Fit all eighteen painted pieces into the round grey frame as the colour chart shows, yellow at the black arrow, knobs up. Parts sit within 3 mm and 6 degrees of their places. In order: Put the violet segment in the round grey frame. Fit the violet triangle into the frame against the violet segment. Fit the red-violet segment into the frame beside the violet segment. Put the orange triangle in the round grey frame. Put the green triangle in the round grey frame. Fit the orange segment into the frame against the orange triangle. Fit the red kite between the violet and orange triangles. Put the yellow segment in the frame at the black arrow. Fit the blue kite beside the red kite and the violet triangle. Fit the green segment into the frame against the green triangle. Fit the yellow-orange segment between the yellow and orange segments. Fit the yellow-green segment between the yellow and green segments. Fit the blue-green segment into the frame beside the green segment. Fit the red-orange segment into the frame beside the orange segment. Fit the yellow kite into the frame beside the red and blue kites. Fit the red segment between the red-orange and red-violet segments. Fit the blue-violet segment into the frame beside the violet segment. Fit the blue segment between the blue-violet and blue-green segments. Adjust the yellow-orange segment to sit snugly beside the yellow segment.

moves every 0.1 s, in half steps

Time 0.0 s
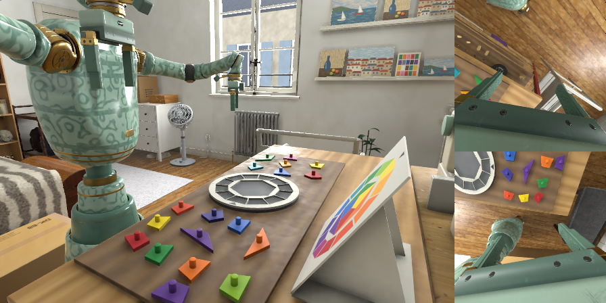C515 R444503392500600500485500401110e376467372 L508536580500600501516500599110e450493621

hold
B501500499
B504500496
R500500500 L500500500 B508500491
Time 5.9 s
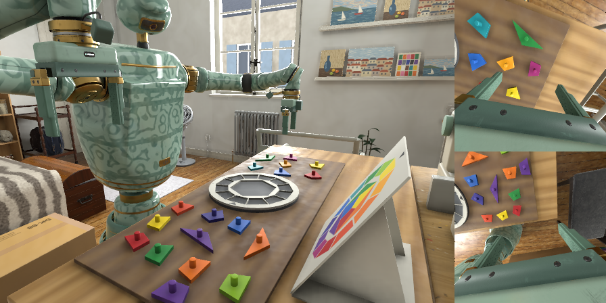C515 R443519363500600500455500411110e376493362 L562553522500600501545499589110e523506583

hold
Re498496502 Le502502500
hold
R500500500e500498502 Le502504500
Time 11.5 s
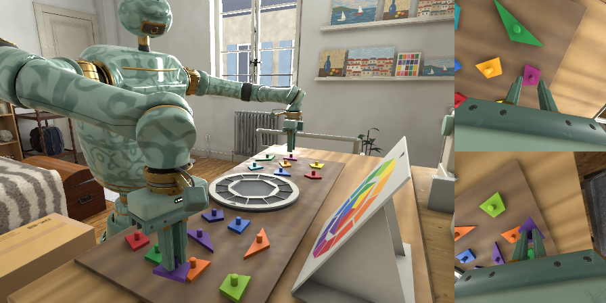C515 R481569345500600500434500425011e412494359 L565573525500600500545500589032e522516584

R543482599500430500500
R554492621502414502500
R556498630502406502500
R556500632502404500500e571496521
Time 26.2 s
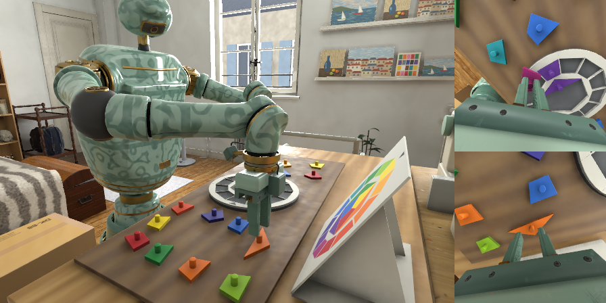C515 R516573373500600500557500582032e444514371 L522568471500600500519500402011e530528542

R500504502 L472506465498546500500e491522460
L485506483498524500500e492520478
L495504495
L498504500500502500500
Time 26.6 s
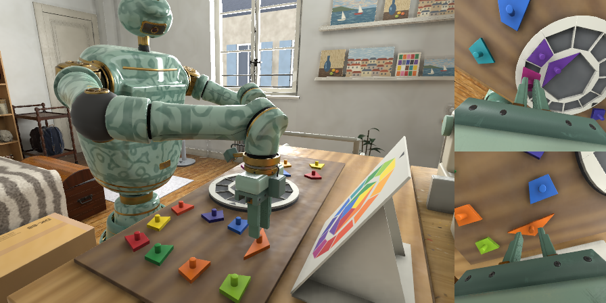C515 R517574374500600500557500582032e444515371 L518570466500600499496499400011e528532536

hold
hold
hold
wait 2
R500506502 L502500498
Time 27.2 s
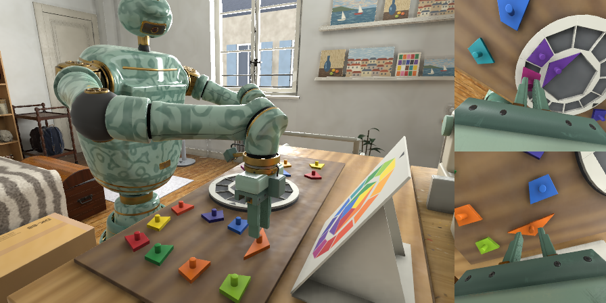C515 R517574374500600500557500582032e444515371 L518570466500600500496500400011e528532536

R501516504 L503504496
R501522504 L503508496
R501520504e504502503 L502512498500500498500
R500512502e504500503 L500520498
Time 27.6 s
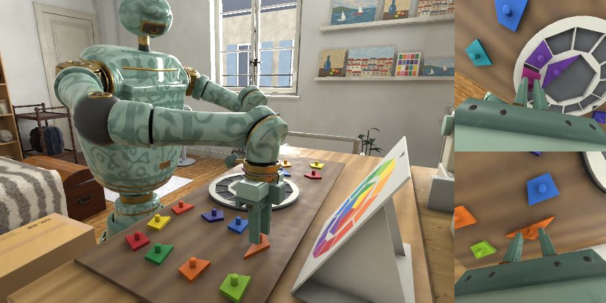C515 R517578374500600500557500582032e444516372 L519572465500600500496500400011e527534536

R500506500 L500526500
L500522502
L500516502
L500510500
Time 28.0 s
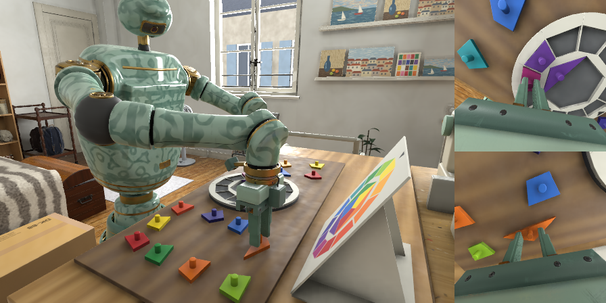C515 R517579374500600500557500582032e444516372 L519577465500600500496500400011e525537536

L498508500
hold
R498500502
hold
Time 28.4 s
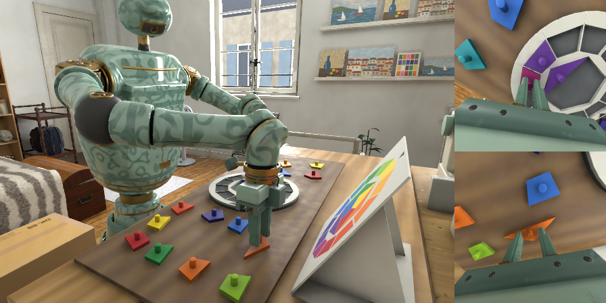C515 R517579374500600500557500582032e444516372 L519578465500600500496500400011e525538536

hold
R500498500500500500468 L500500502500500500521
hold
hold
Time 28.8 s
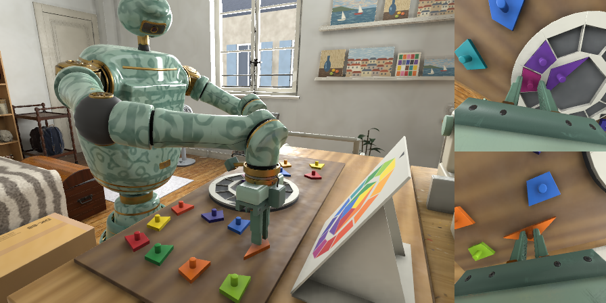C515 R517579374500600500557500582011e444517372 L519578465500600500496500400032e525538536

hold
L498496500
R498486500 L498490500
R498472502 L500484500
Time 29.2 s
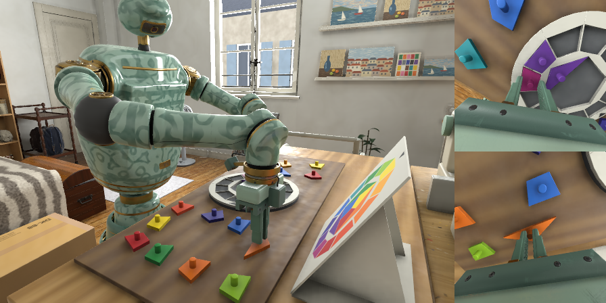C515 R517578374500600500557500582011e444516372 L519577465500600500496500400032e525537536

R499458504500502500500 L501476504
R498450510500510500500 L502470513
R496456524500528500500 L512472537
R494466544500548500500 L521478565e510488561
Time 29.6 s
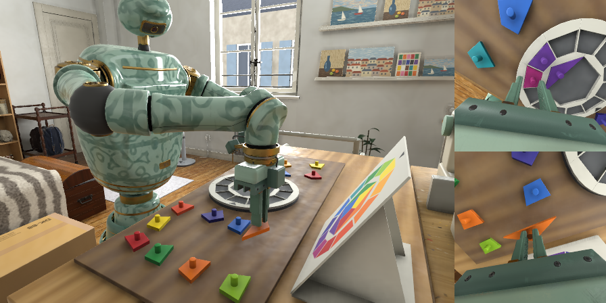C515 R516569377501600500565500576011e443511371 L520572468501600500496500400032e528533539

R491480565500570500500 L530488593e502496592
R488492579502586500500 L537496612e490498612
R487498585502596500500 L542498621e481494620
R489498585502598500500 L543500625e471492621
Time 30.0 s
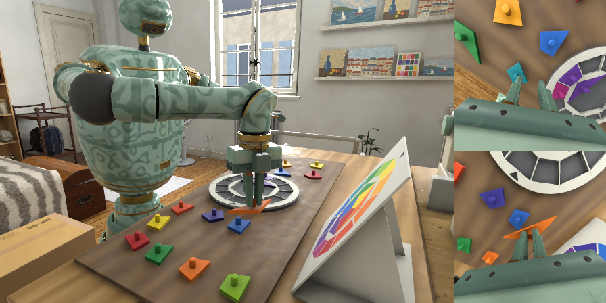C515 R514567392501600500597499526011e445506371 L528570491500600499496499400032e526532562

R489500585502596500500 L543500625e461488615
R487500587502596500500 L541500623
R487498585500596500500e530462524 L537504610
R487498585500598500500 L533506591
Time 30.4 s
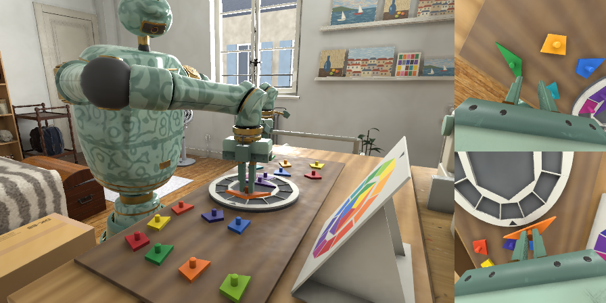C515 R512567410501600499590499456011e450500374 L537571516500600500496500400032e517529585

R489498585502598500500 L522510561
R489498585502596500500 L511512530
R487498583502596500500 L504512511
R487500583502596500500 L499508504500500500500
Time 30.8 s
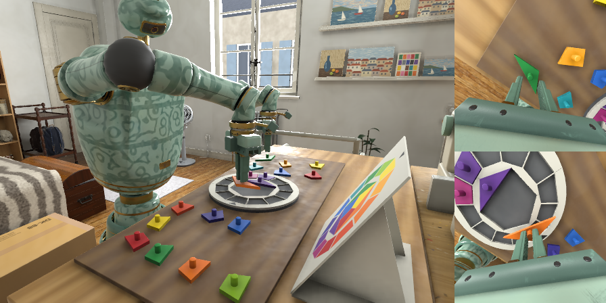C515 R509567428500600500538500408011e457492382 L541573524500600500496500400032e513527591

R489502575502586500500 L498504502
R491504563500572500500
R493508539500546500500
R497510520500524500500
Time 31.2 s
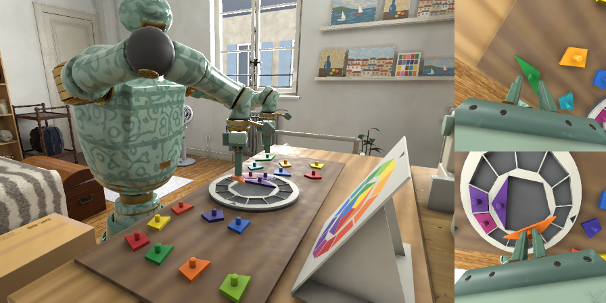C515 R508568442500600499487499401011e463487391 L541574525500600500496500400032e513528592

R497510508
R497508504502502498500
hold
R500500500500500500500
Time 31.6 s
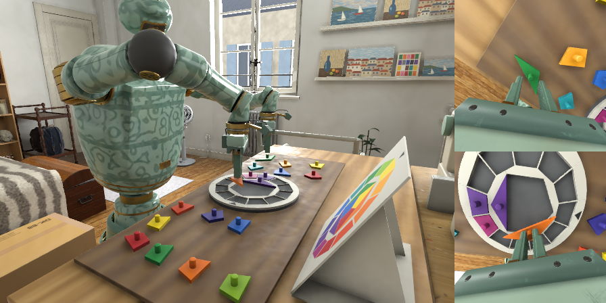C515 R507570443500600500483500401011e464488391 L540574525500600500496500400032e513528592

hold
hold
hold
R498510498 L502508498
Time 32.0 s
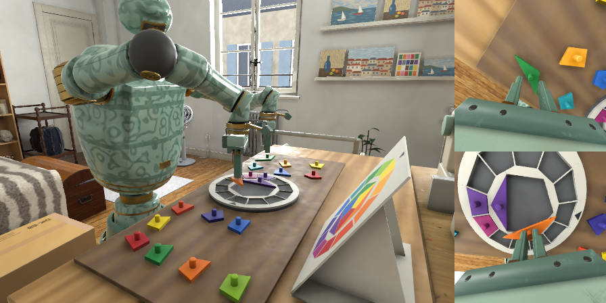C515 R507570443500600500483500401011e464488391 L540574525500600500496500400032e513528592

R498522498 L504518499
R498524498500502500500 L504524499
R498520498 L502522498
R498516500 L500516500
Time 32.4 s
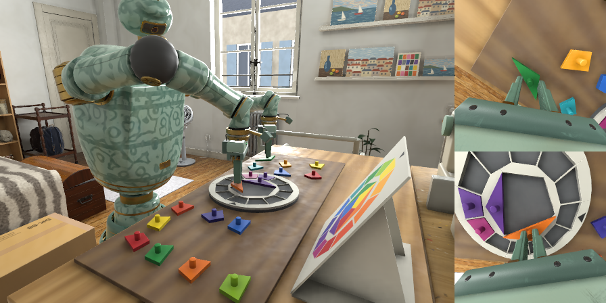C515 R507575442500600500482500402011e464491391 L541579524499600500496500400032e512530591

R498512500 L498508500
R498508500
R498508500 L500500500
L500500500
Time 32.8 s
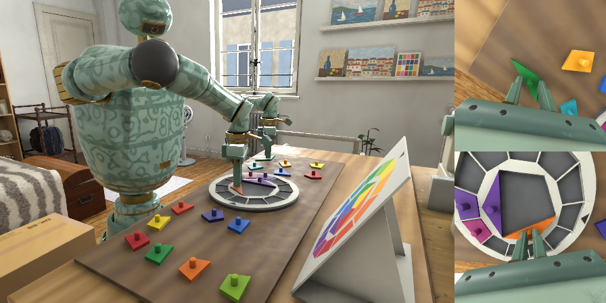C515 R507577442500600500482500402011e465493391 L541580524499600500496500400032e512531591

R498500500
hold
hold
R498500500500500500521 L498498500500500500468
hold
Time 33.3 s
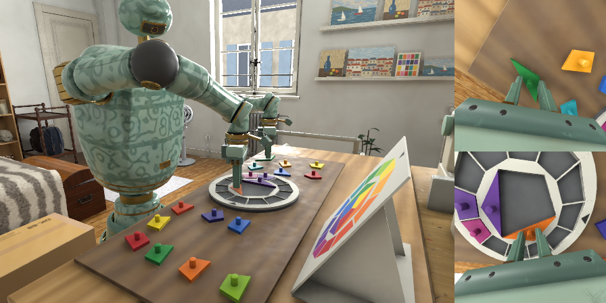C515 R507577442500600500482500402032e465493391 L541580524499600500496500400017e512531591

hold
hold
R500494502 L500492502
R500486502 L500482502
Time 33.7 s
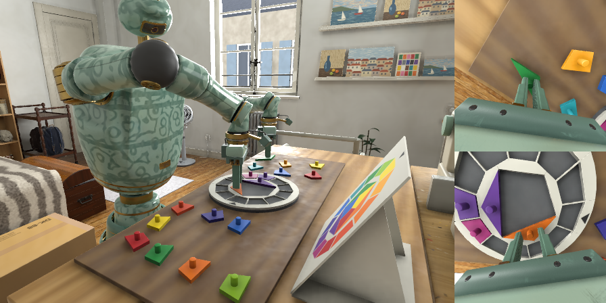C515 R507577442500600500482500402032e465493391 L541579524499600500496500400011e512531591

R498476500500498500500 L498468498
R497470493500496500500 L497454493
R494470479500482500500 L494452477
R489474457500462500500 L489460447500502500500
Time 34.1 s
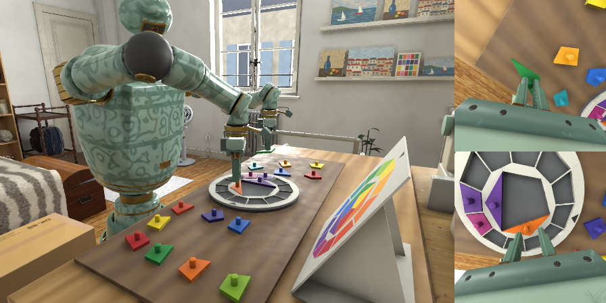C515 R506571439500600500492500400032e462489389 L541570521500600500496500400011e515527589

R484482432500442500500 L485476414
R475494410500424500500 L481490389500504500500
R473500398500412500500 L477496374500504500500e547520384
R472500394500408500500 L477498368500504500500e538518375
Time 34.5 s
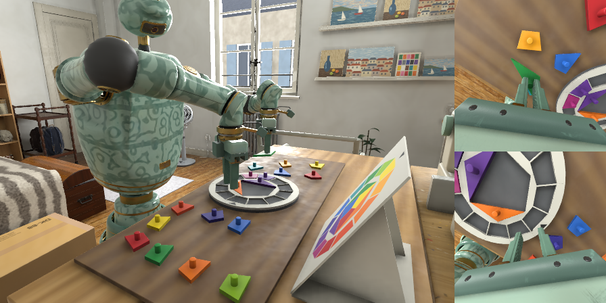C515 R501569420500600501548500412032e450493375 L536568496499600500493500400011e525530570

R472498394498406500500 L477498368498504500500e528510373
R470500393498406500500 L477498366498504500500e519506371
R472500394498406502500 L477498368498504500500e506504371
R472500392498406502500 L477498368498504500500e494502371
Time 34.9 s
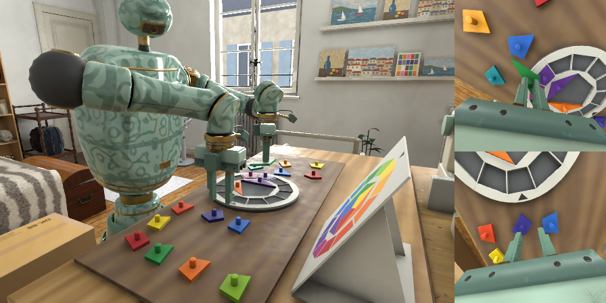C515 R495569397500600500593500464032e434499365 L531568468499600501490501401011e529531542

R472500394498406500500 L479498366496504499500e480502371
R472500394500406500500 L479500366496504499500e468500370
R472498394500406500500 L479502375498504498500e458498379
R472500394498406500500 L481504391498504498500
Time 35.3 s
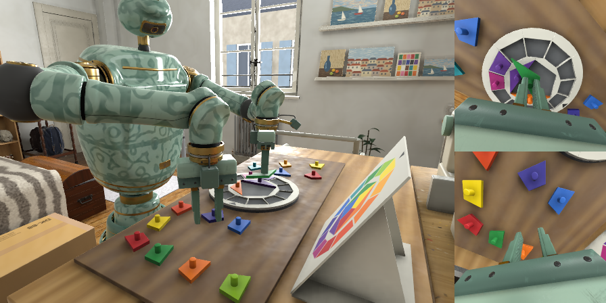C515 R490569373500600501595500532032e420504360 L526568440499600501487501401011e523530514

R473502402498412500500 L486506418
R476504415498422500500 L492510452496502499500
R482506438498442500500 L497512481
R490510464498466500500 L501510496
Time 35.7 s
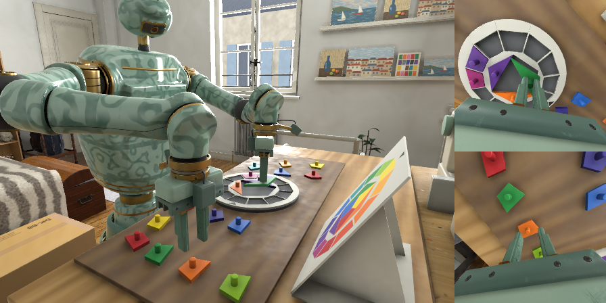C515 R485571357500600500567500574032e413507359 L525570431499600500485500401011e516529502

R497512485498484500500
R499510496 L500502502
R500506500
hold
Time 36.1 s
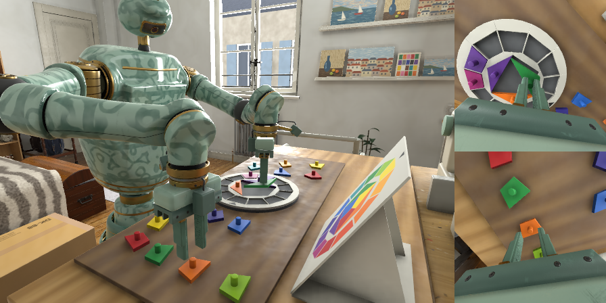C515 R485573356500600500564500577032e413508359 L525570431499600500485500401011e516530502

hold
hold
R500510500 L498512502
R500522498 L498522502500500498500
R500526498 L498524502
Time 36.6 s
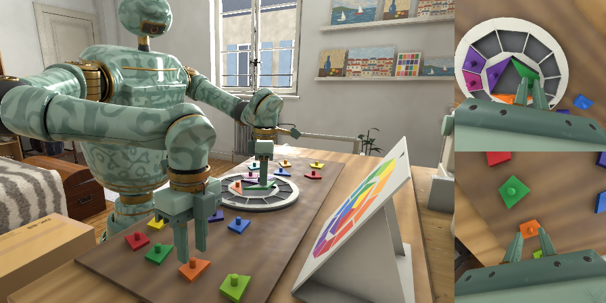C515 R485575355500600500564500577032e413510359 L525573431500600500486500401011e516531503

R500524500 L498520500
R500518500500500500500 L498516502
R498510500e504498501 L500512502
R498504500 L502510500
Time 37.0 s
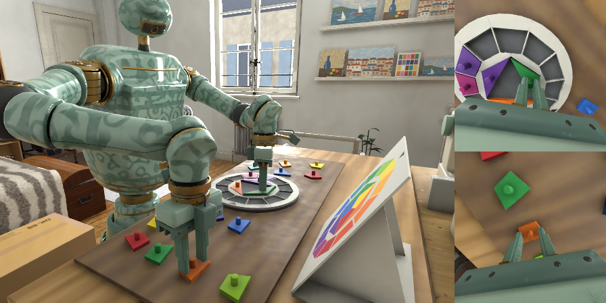C515 R485580355500600500564500577032e414511359 L524577432500600500486500401011e515533503

L500508498
L500504498
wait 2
L500500500
hold
